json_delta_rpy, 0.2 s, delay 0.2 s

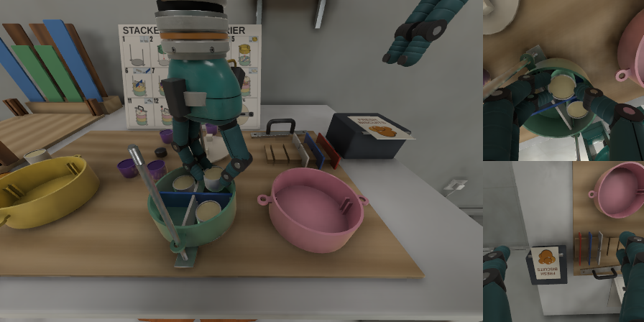R 404 -249 224, 0 0 -100, 0 100 0, 126, tips 0 -75 146, 12 74 147, -12 74 147. L 378 41 72, 0 0 -100, -52 -85 0, 25, tips 0 21 145, 12 -22 147, -12 -19 147. Base. Head 0 37. Camera 195 0 232, 80 0 -60, 0 -100 0

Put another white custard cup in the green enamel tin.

{"left": {"grip": 0.21, "thumb": {"thumb_x": 0.0, "thumb_y": 9.7, "thumb_z": 2.6}, "index": {"index_x": 0.0, "index_y": -9.1, "index_z": 2.1}, "middle": {"middle_x": 0.0, "middle_y": -7.6, "middle_z": 2.0}}}
